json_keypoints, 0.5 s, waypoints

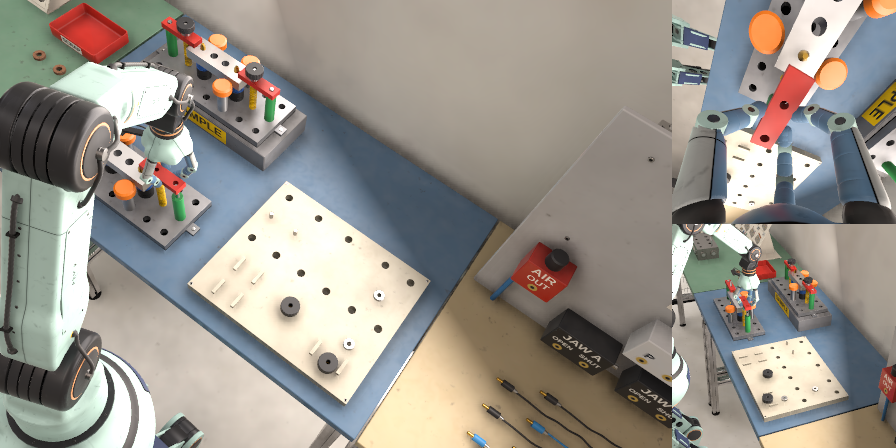R 386 164 131, -3 6 -100, 100 -2 -3, 25, tips 0 -30 146, 15 8 144, -13 9 144. Base. Camera -61 -377 1149, 48 18 -86, 57 -81 16
{"arm": {"points": [389.0, 156.7, 251.0, 362.9, 164.4, 131.9, 408.3, 163.4, 130.6], "thumb": [0.0, -29.8, 146.4], "index": [14.8, 8.1, 144.1], "middle": [-12.8, 8.8, 144.2]}, "base": [0.0, 0.0, 0.000]}

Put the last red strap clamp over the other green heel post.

{"arm": {"points": [389.4, 156.8, 223.6, 370.9, 164.4, 104.4, 401.1, 163.8, 103.5], "thumb": [0.0, -9.9, 137.9], "index": [15.2, -2.2, 141.7], "middle": [-11.0, -5.1, 140.1]}, "base": [0.0, -0.1, 0.000]}
